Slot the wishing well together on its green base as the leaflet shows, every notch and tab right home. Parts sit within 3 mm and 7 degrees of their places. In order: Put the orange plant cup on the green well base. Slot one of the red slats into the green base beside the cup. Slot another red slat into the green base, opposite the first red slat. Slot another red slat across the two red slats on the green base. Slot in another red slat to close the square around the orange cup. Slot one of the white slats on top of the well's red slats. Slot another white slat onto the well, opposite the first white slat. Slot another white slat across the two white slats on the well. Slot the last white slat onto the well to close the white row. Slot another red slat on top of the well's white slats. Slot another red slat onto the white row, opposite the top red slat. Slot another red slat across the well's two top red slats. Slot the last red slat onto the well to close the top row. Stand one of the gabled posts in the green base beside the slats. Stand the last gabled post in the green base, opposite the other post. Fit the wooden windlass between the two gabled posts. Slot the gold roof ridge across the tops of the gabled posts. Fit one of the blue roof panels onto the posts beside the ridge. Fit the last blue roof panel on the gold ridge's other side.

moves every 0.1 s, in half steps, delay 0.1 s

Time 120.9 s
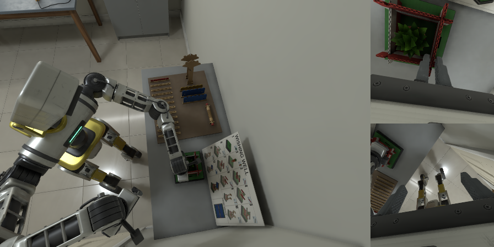C567 R460672248500600500450500414110e395634223 L509756292516599501515499401013e475705359

L493440526e514476529
L481446561e515484566
L473470589e508498594
L469494604501498502500
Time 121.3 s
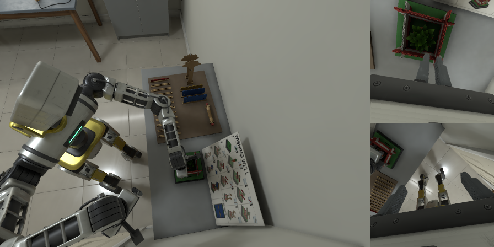C567 R460672248500600500450500414110e395634223 L507746298516599501514498401013e478702366

L465510609
L464514612
L465512611501498502500
L465512611
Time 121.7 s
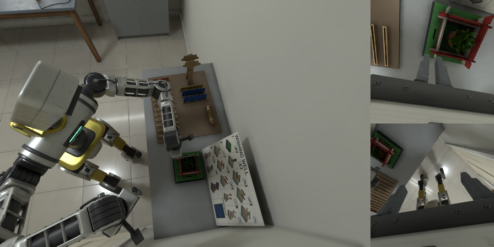C567 R460672248500600500450500414110e395634223 L500746320516599501515498401013e475704389

L465514611
L464514612
L465512611500498500500
L465512609
